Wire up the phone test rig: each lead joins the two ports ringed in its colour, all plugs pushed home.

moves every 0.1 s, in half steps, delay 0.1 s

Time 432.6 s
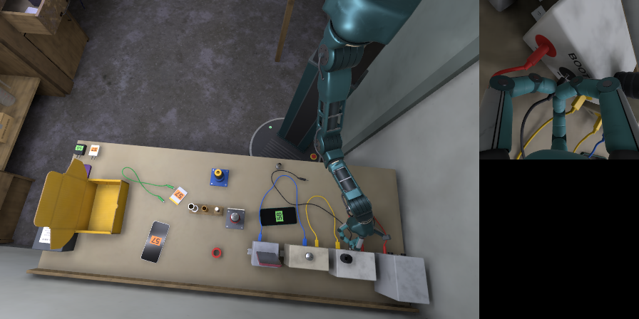C572 R613757242487575435407469483004t500487637i504502631m488507637e588718339

Rm512491489
Rm512491489
Ri500500503m512491489
Rm512491489
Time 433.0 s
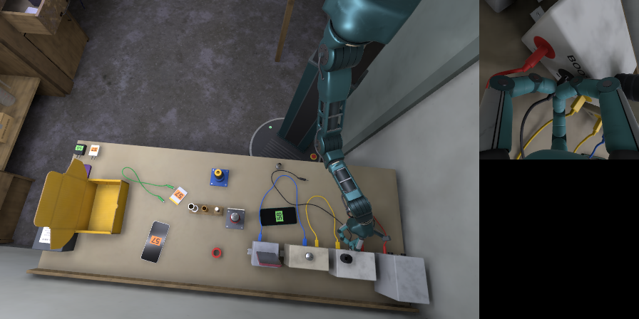C572 R613757241487575435407469483004t500487637i504502631m488507637e588717339

Rm511491489
Rm511491489
R500500496i501501504m511491489
R500500498502500500500m511491489
R500502500t500505496i500500501m506496495
R500502500t500499500i499500500m500500501
Ri501500500m499501500
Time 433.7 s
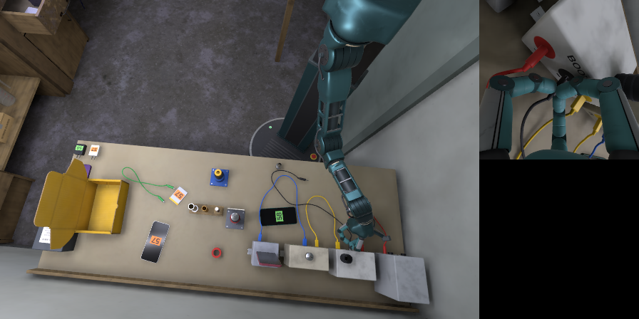C572 R613757241487575435407469483004t500487637i504502631m488507637e588717339

Rt500498500i502501500m498501500
Rt500497500m498501500
Rt500496500i504502500m497502500
R500500500t500493500i512507504m493504500
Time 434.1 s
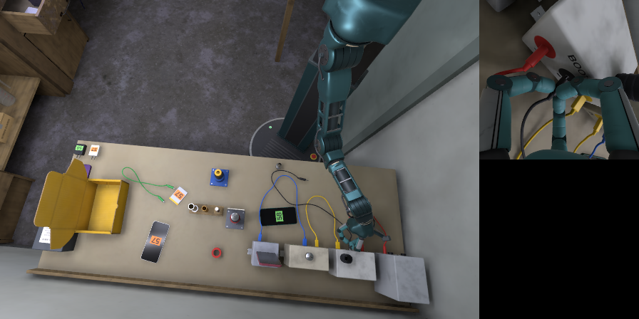C572 R613757241487575435407469483008t500484637i505503631m486508637e588717339

Rt500496499i515509505m495503499
Rt500498500i517510507m498501500
Ri516509507
Ri516509507
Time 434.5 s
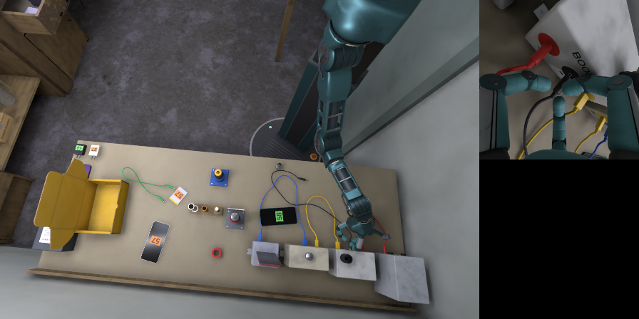C572 R613758242487575435407469483021t500479637i512507632m482511637e588718340

Ri515509507
R498494488496498500500i516509507
R498494488492498500500i516509507
R498496488486498502500i516509507
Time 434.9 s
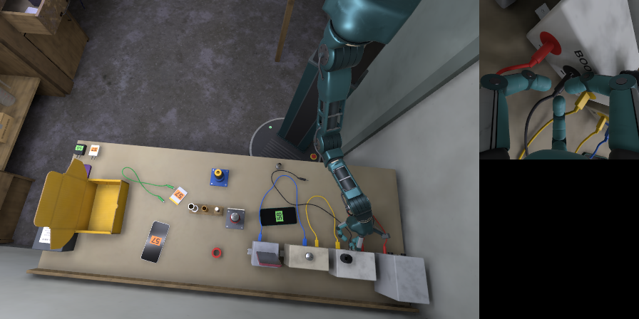C572 R613758243487574434407468482023t500479637i515509634m482510637e588719340

R498496486482498503500i516509507
R498496488476496505500
R498496488470496505500i514508506
R498500490466496507500
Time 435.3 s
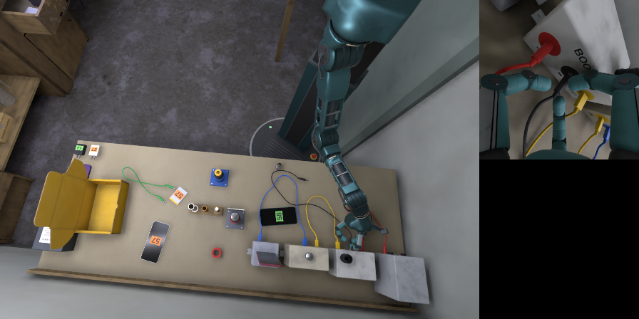C572 R613758242487563423408463486027t500479637i520512637m482510637e587722346

R498500492466496507500i510505504
R498500494466494507500i506503503
R498506498466494507500i499499500
R500506502466494505500i496498499
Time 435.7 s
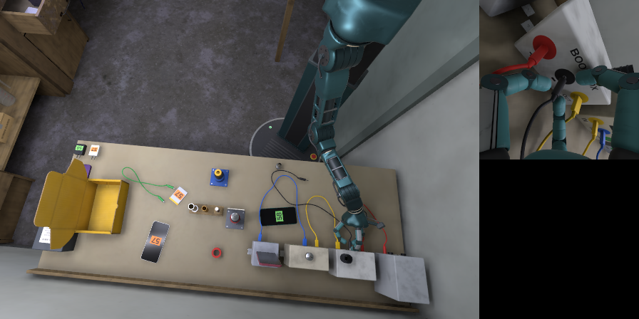C572 R613757241487541410411456493033t500479637i529517641m482510637e586726354

R500504504468496505500i491495497
R500504502472496505500i491495496
R500502500478496505500
R498504502484498505500i496498498
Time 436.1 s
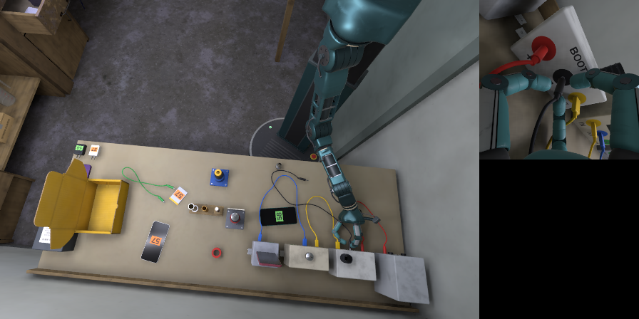C572 R613757241489519403412452500027t500479637i520512638m482510637e585727359

R500502502486498502500m500500499
R500502500
hold
Rt500500499
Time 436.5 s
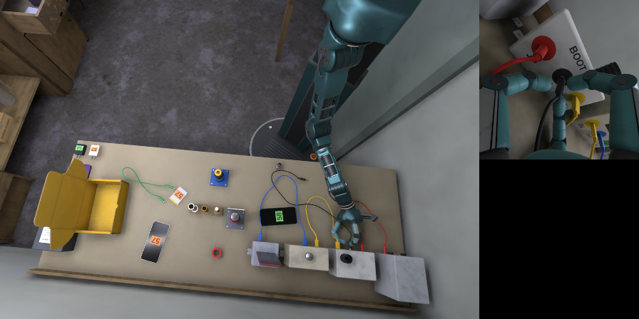C572 R613758241490512401413451503024t500480637i518510637m483510636e584728360

Ri499499499
Rt500505500i495497500m503498501
R500500500498500500500
Ri496497500m504498501
Rt500504500i495497500m504497500
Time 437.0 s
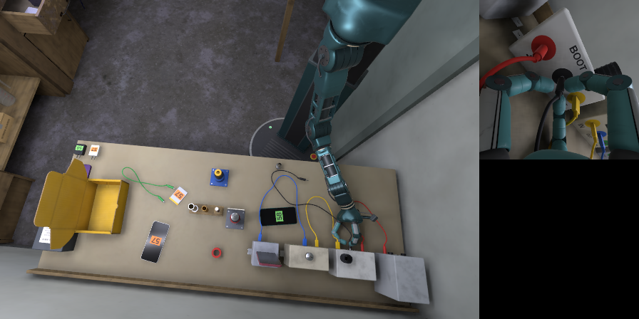C572 R612758241490511401413451504016t500484637i514508637m485509637e584728360

Rt500504500i495497500m505497500
Rt500504500i500500499m505497500
Rt500499500m505497500
Rm505497500
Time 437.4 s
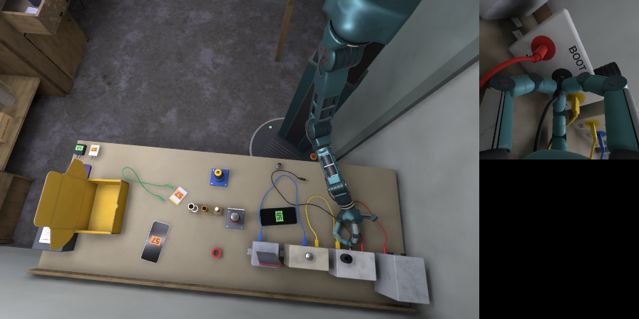C572 R613758241490511401413451504009t500487637i512507637m490506637e584728360

Rt500505497i492495496m506497495
Rt500511493i485491490m511493489
Rt500512492i483490488m513493487
Rt500513491i481489485m515491486
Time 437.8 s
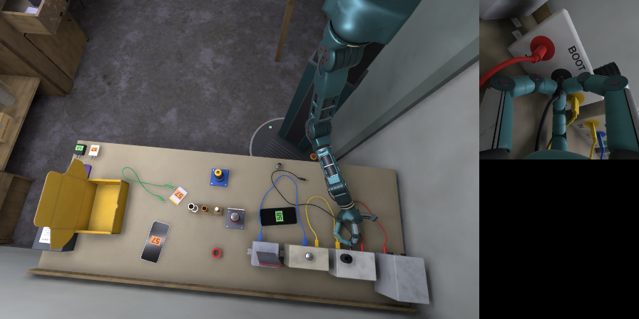C572 R612757241490510401413451504006t500488636i512507637m493504636e584728360

Rt500514489i479488482m517490483
Rt500516488i477487480m519489481
Rt500517486i475486477m521488478
R500504498
Rt500518486
R500504496
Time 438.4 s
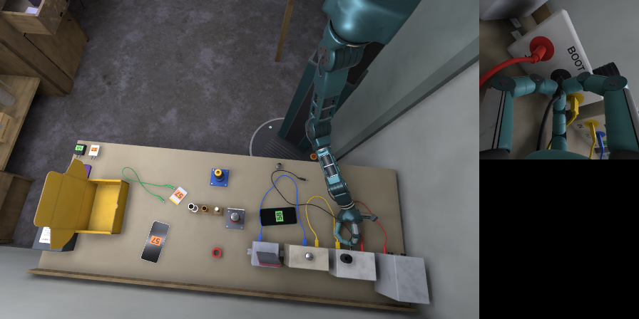C572 R612757241490510401413451504006t500489636i512507637m493504636e584728360

R500504494
hold
hold
R500504488
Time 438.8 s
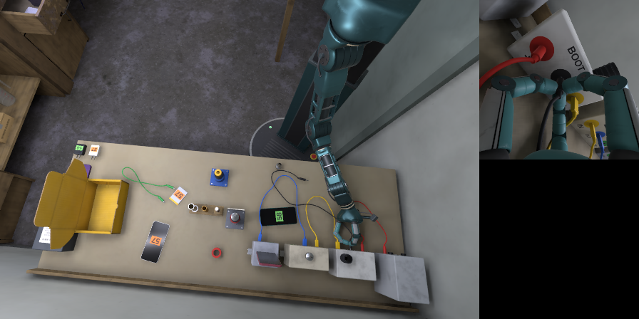C572 R612757241490510401413451504006t500489636i512507637m493504636e584728360

R497506484
R497506478
R497506474
R497506470
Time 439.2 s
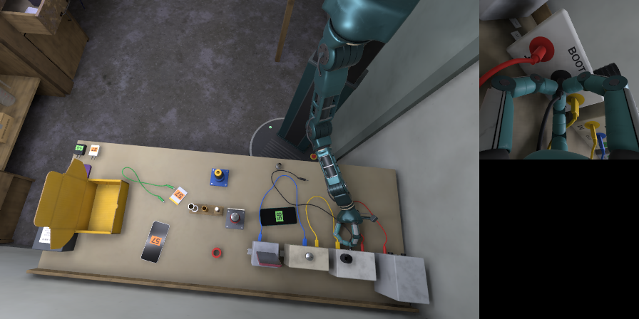C572 R612757240490510401413451504006t500489636i512507637m493504636e585727358

R495504470
R497504474
hold
R497504474
